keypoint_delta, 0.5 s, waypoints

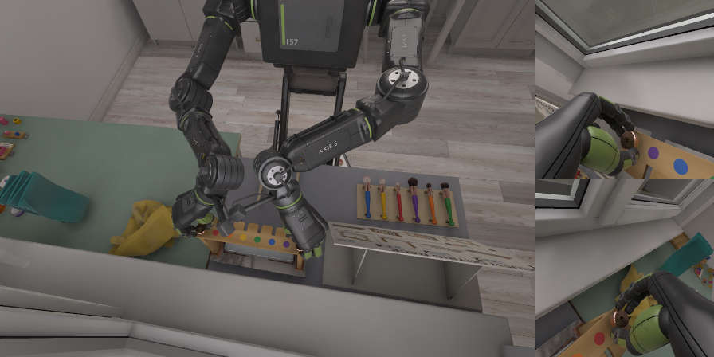R -222 652 233, -1 100 0, -97 -1 -25, 24, tips 15 27 125, 24 65 126, 6 67 125, -10 43 56, -22 42 51. L 23 655 186, 0 100 0, -61 0 79, 22, tips 15 -27 125, 24 -64 126, 6 -65 126, -10 -40 66, -22 -38 59. Base. Camera 871, -7 87 49, 100 8 0

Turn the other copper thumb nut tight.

R499499501491501532511501467t500495500i499506500m500505500r500498507l500498505 L500501500521499492478500509t501485495i499506498m500505497r500500495l501499497 B500500500
